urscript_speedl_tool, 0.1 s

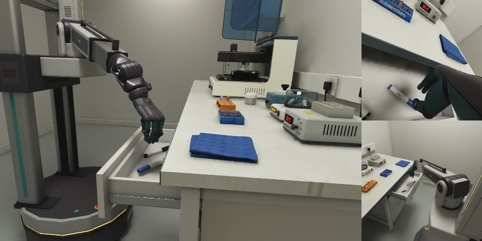R -91 250 749, -11 99 7, 83 13 -55, 22, tips 16 27 122, 21 65 123, 4 64 123, -12 62 120, -28 61 108. Camera 1009, 1 24 97, 100 -3 0

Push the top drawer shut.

speedl(in_tool([-0.187, -0.116, -0.027, -0.68, 0.05, -0.17]), a=5)
rq_move(176)
set_thumb([0.000, 0.000, 0.000])
set_index([0.000, 0.000, 0.000])
set_middle([0.000, 0.000, 0.000])
set_ring([0.000, 0.035, 0.008])
set_little([-0.005, 0.027, 0.003])
